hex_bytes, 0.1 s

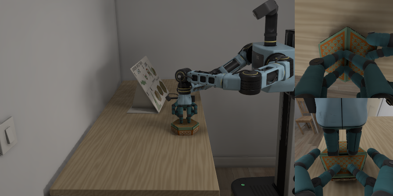R 154 564 1537, -10 37 -92, -99 0 11, 93, tips 19 -55 131, 19 54 131, -19 15 131, -19 -15 130. L 151 575 1489, -1 100 -9, 8 9 99, 0, tips 19 5 131, 19 -6 131, -19 -5 130, -19 5 131. Base. Camera 633, -2 29 96, 100 6 0

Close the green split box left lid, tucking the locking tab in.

8008008008008008002B480080080080080080080080080080080C8047FF7FE7D1800800800FFF8027F47F380080E7F380080E7F28007F37F3800800800
